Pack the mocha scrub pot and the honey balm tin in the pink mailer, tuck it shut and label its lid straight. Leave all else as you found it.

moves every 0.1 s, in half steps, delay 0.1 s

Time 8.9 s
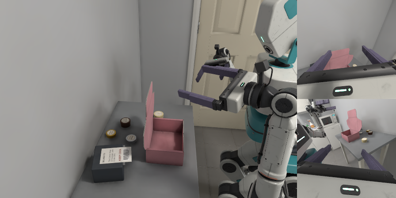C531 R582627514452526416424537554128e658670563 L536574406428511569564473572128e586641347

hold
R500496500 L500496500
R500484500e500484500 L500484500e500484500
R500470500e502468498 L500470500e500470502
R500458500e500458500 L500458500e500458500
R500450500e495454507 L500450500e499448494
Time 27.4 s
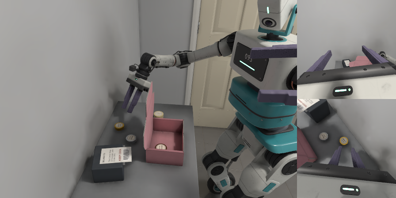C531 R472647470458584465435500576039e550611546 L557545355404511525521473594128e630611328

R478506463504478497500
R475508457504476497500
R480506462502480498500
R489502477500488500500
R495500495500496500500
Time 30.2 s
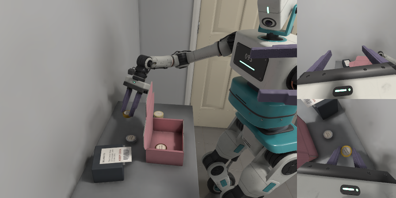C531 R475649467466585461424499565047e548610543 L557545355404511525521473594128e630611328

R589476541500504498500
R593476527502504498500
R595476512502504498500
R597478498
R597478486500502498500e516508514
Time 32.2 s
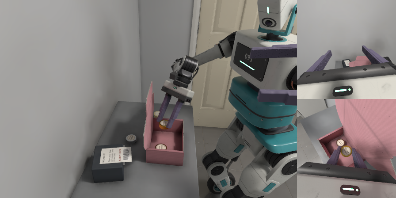C531 R516638429462586465432500573047e544613520 L557545355404511525521473594128e630611328

R500544500 L466540519483518492460
R498562498 L450558528476528487460
R500568498 L442570531469534484460
R500564500 L440576533465536485460
R500554500 L442574533465536485460
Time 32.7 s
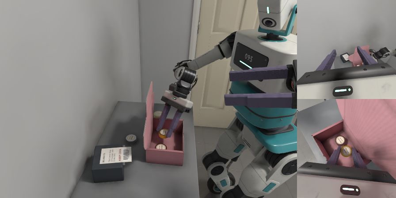C531 R516652428462586465432500573047e547618523 L546559361414528542541489591088e630611328

R500540500 L446572530465538485460e485454482
R500532500500500500512 L447572526465538485462e469448484
R500520500 L449570526465536485500e450452491
L451568523465536485500e424466505
R500500500 L451566523465536485500e406478518
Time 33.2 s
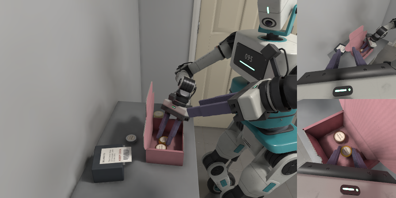C531 R516661428462586465432500574056e550622524 L531579369438555555570508571048e623600325

L449566524465536485500e399484529
L451566521463536485500e402478535
L451566521463536485500e420460530
L450566519465536485500e429448529
L448568518465536485500e429448537
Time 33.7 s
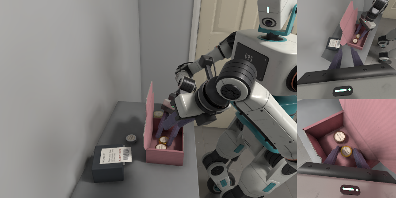C531 R516661428462586465432500574059e550622524 L517597375468581550592514537036e598593332

L446570516463536485500e424452550
L444568518463536485500e424452562
L442570519466534487500e422456574
L440568517468532489500e422470590
L449556514474526490500
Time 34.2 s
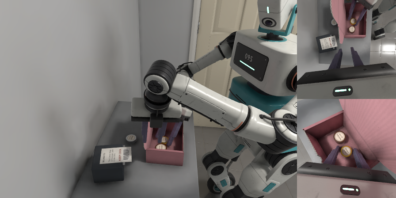C531 R516660428462586465432500574059e550622524 L502616380495596527600505500036e577579347

L465540511481518493500
L482520505
L494508501498502502500
R500500500 L498502498
hold
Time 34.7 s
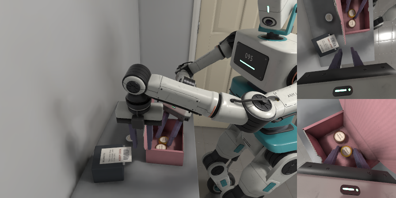C531 R516661428462586465432500574059e550622524 L496623382502599516599500487036e567576362

R500498502 L498500502500500500500
R507480505
R512456510 L500500500
R515438516
R519428519502498500477
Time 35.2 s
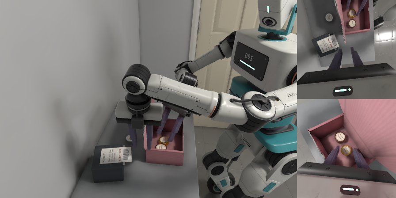C531 R518654430462586465432500573059e549620525 L496623382502599516599500487036e567576362

R519424532502494500500
R517428546502488500500e488476528
R508452568506480497500
R501478587507470495500
R496488594507466495500
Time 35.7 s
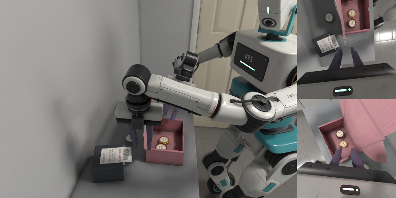C531 R521637446469587462422499562036e547612538 L496623382502599516599500487036e567576363

R496488594508464497500
R487484591510462497500
R476478584509460495500
R460466569509458495500
R449460550509460495500
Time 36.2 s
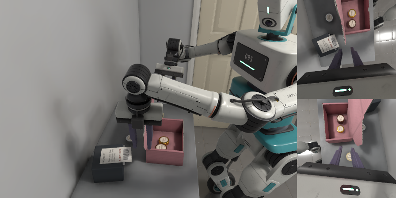C531 R517632468485591461406499533036e552606556 L496623382502599516599500487036e567576362

R451464527508470497500
R463474510506480499500
R480488503504490499500
hold
R500500500 L500500500
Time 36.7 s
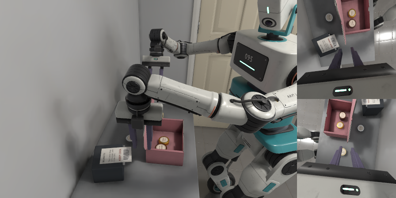C531 R508625473496593463401500513036e548598553 L496623382502599516599500487036e567576362

hold
R499500496 L500502502
R497508480 L503508520
R493514465 L506514538
R492516461 L504516542
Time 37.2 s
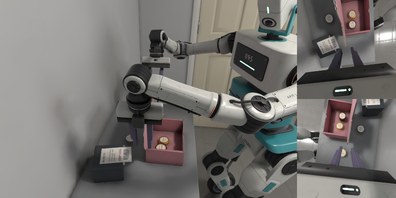C531 R507626470495593463401500513036e547599552 L496624385502599516599500487036e567577362

R495514466500500500464 L503512536500500500464
R497508480 L503508522
hold
L500502502
R500500500
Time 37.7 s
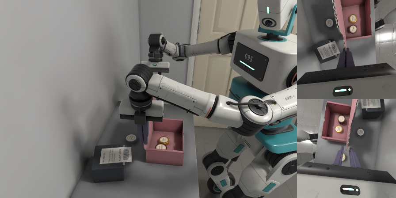C531 R506629464495593463401500513013e545600546 L497627391502599515599500487002e566579363

hold
hold
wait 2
R502500500498506500500 L504500499500494500500
R506500499498512502500 L506500501500488500500
R512500496498522502500 L512500500500480502500
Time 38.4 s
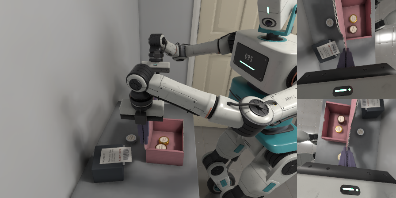C531 R507629464493593463402500517002e545600547 L498627391501599516600500492002e567580362

R516500496499528504500 L516500500501472504500
R519502493499532506500 L518502499503466504500
R521502491499536506500 L520502501503464506500
R523502489499538506500 L523502503503462506500
R521504489497538507500 L521502505503462504500
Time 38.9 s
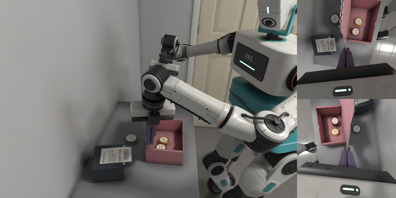C531 R512629463479592467410495544002e546601549 L502627391492598516598505519002e572584353

R520504487497536507500 L519502505505462503500
R520504487497536507500 L519504507505462505500
R518504485497538507500e488498475 L519504507505462505500
R518504483497538507500e483480478 L520504509505462505500
R516506484497536507500e480468477 L520504511507462505500
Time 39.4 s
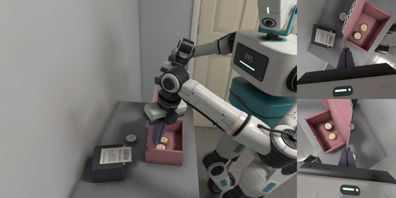C531 R517630459462589476432491573002e545603544 L508628393480597515584509553002e580589345

R516506484495536509500e480464473 L520504511507462505500
R515506482495536509500e477464467 L518506512507464507500
R513506482495536509500e477464455 L516506512507464507500
R513508480493536509500e479462453 L516508514509464507500
R511508480494536511500e480462448 L514508514509464509500
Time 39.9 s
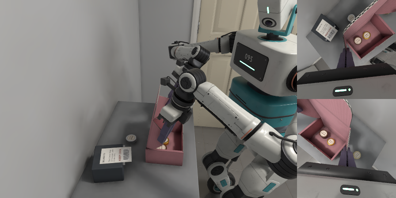C531 R521631455448584488463490592002e539593535 L512629396468594512560510580002e585593341

R511510480494534513500e483464442 L514508514510466511500
R511510480492534513500e488468435 L514510514512466510500
R509512480492534515500e490470435 L514510514512466512500
R507512481490532516500e496466432 L514510514512468514500
R508514483491530520500e500466429 L512512514515470516500
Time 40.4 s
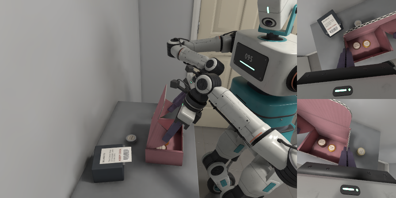C531 R524634450435576502496494600002e535584518 L516632399454589508529506596002e590598338

R508518483491526522500e507472426 L510516513515472518500
R508520485493522523500 L511518508513478522500
R506520489494516525500e512488431 L511518506511484523500
R507520493497508523500e513482437 L509518505507492523500
R506516497501502520500e513488452 L508516501503498520520
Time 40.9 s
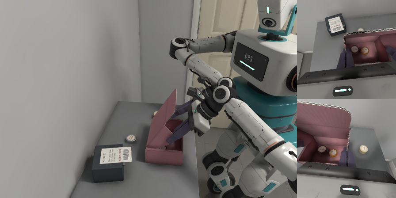C531 R525639446420559512517503598002e537578498 L519636402435576507508497600002e599606335

R505514503506494515500e513484462 L506512497498506514500
R503510506509490509500e510478474 L503510495496510511500
R503506504505494505500e506484485 L502504498495508505500
hold
hold
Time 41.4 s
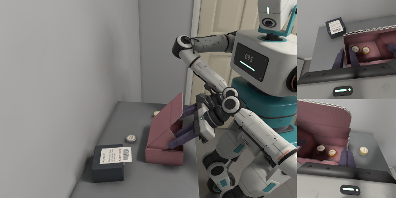C531 R526641447414549511513500599002e540573489 L521639401427568509513500599022e608608332

hold
hold
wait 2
L521496495500500484500
L544488494495502468500
L552474498489510467500
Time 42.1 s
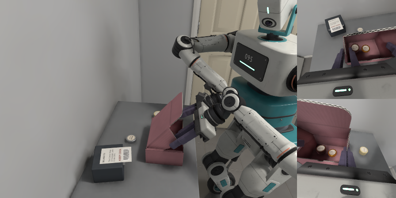C531 R526641447414550511513500599002e540573489 L525637400436576509513500599022e605605332

L551460503485522470500
L542438508478540477500
L530422514474554486500
L525418519474560490500
L523420521474560490534
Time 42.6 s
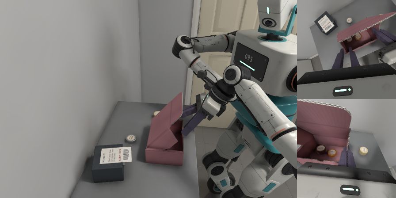C531 R526641447414550511513500599002e540573489 L535622403453588511546513588022e597595333

L518422526475560492500e453432521
L511424531475560492500e457406523
L503432534474560490500e462394530
L493442537475558492500e465400538
L470462543475558494500e457428551
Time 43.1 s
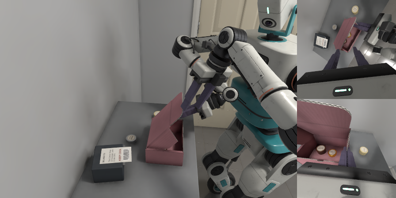C531 R526641447414550511513500599002e540573489 L538602411468594511587524544056e585573339

L446486546477556493500e451446564
R498502500500500500500 L428512545479550493500e451464568
L421526542483542494500e453486568
L440534533488532498500
L469536521492522499500
